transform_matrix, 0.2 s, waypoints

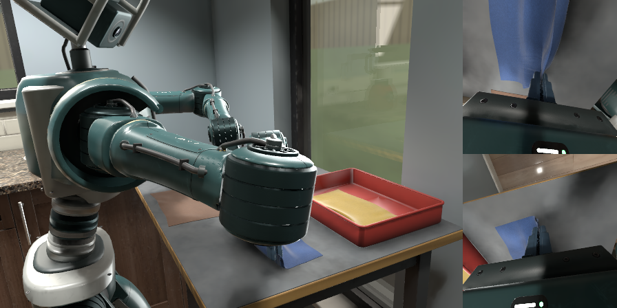R 313 -254 29, 4 0 -100, -100 -2 -4, 2. L 308 -69 28, 5 0 -100, -100 -2 -5, 3. Base. Camera 10 -812 406, 36 89 -27, 92 -39 -6
right matrix: 0.016 -0.999 0.039 0.313 -1.000 -0.016 -0.002 -0.254 0.003 -0.039 -0.999 0.029; gripper: 0.002
left matrix: 0.020 -0.998 0.052 0.308 -1.000 -0.020 0.003 -0.069 -0.002 -0.052 -0.999 0.028; gripper: 0.003
base: 0.000 0.000 0.000

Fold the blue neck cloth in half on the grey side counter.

right gripper: 0.042
left matrix: 0.020 -0.998 0.053 0.308 -1.000 -0.020 0.004 -0.069 -0.003 -0.053 -0.999 0.028; gripper: 0.043
